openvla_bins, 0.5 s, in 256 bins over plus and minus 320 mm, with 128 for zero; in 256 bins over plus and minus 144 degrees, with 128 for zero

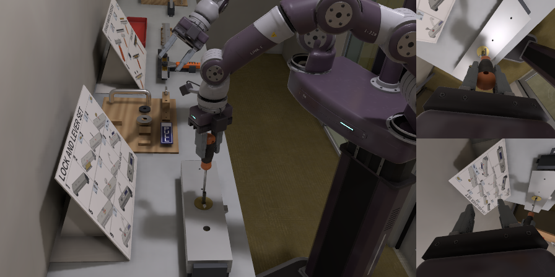R -108 -224 1277, -58 81 -9, 77 58 24, 52. L -1 26 1097, -7 83 56, 82 -27 50, 33. Base. Camera 879, 8 -82 -56

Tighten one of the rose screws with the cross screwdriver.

128 128 128 128 128 128 140 128 128 128 124 170 157 63 128 128 128
